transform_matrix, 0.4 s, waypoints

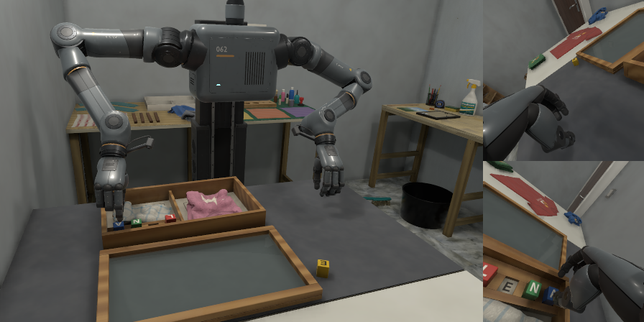R 425 -418 92, 8 -2 -100, 97 -24 8, 15, tips 17 25 123, 25 68 125, 6 44 75, -13 40 66. L 407 179 75, 0 -9 -100, -100 5 0, 33, tips 17 -22 124, 26 -71 124, 6 -71 125, -15 -71 121. Base. Camera 1271 -412 541, -88 33 -36, 34 94 4
right matrix: 0.244 0.967 0.079 0.425 0.970 -0.243 -0.020 -0.418 0.000 0.081 -0.997 0.092; gripper: 0.015; thumb: 0.017 0.025 0.123; index: 0.025 0.068 0.125; middle: 0.006 0.044 0.075; ring: -0.013 0.040 0.066
left matrix: -0.050 -0.999 -0.003 0.407 -0.994 0.050 -0.095 0.179 0.095 -0.002 -0.996 0.075; gripper: 0.033; thumb: 0.017 -0.022 0.124; index: 0.026 -0.071 0.124; middle: 0.006 -0.071 0.125; ring: -0.015 -0.071 0.121
base: 0.000 0.000 0.000

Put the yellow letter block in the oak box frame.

right matrix: 0.243 0.967 0.076 0.426 0.970 -0.242 -0.021 -0.416 -0.001 0.079 -0.997 0.095; middle: 0.006 0.043 0.075
left matrix: -0.047 -0.999 -0.003 0.407 -0.994 0.047 -0.094 0.178 0.094 -0.002 -0.996 0.075; gripper: 0.034; thumb: 0.017 -0.021 0.124; index: 0.026 -0.071 0.125; middle: 0.006 -0.071 0.124; ring: -0.014 -0.072 0.121
base: 0.000 0.000 0.001
